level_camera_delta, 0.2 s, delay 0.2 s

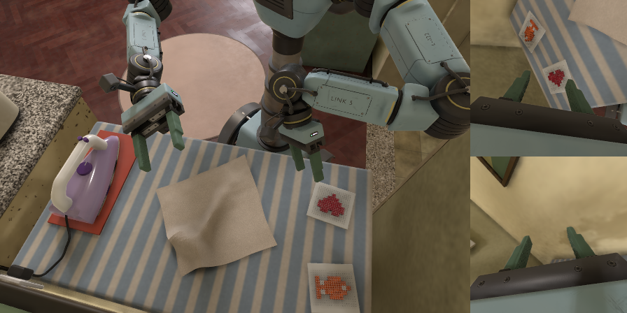R -147 429 265, 30 -5 -95, -85 45 -29, 65. L 142 614 324, 26 80 -55, -37 61 70, 65. Camera 775, -4 86 51, 100 5 0

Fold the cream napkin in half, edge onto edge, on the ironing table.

R455622497556529459500 L442515523494504496500
